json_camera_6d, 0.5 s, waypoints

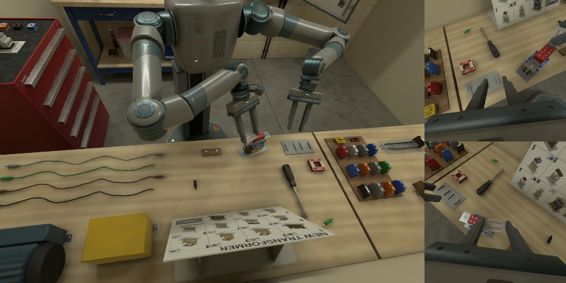R 155 -23 803, 28 83 48, -77 49 -41, 61. L 375 -61 884, -14 93 34, -99 -16 3, 42. Base. Camera 775, 6 -57 -82
{"right": {"position": [0.155, -0.023, 0.803], "rotation": [0.578, 0.255, -0.775, -0.767, 0.492, -0.411], "gripper": 0.061}, "left": {"position": [0.375, -0.061, 0.884], "rotation": [-0.086, 0.330, -0.940, -0.986, -0.161, 0.034], "gripper": 0.042}, "base": [0.000, 0.000, 0.000]}

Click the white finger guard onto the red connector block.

{"right": {"position": [0.197, -0.054, 0.836], "rotation": [0.413, 0.331, -0.848, -0.893, 0.332, -0.305], "gripper": 0.049}, "left": {"position": [0.375, -0.062, 0.885], "rotation": [-0.087, 0.330, -0.940, -0.986, -0.162, 0.034], "gripper": 0.042}, "base": [0.000, 0.000, 0.000]}
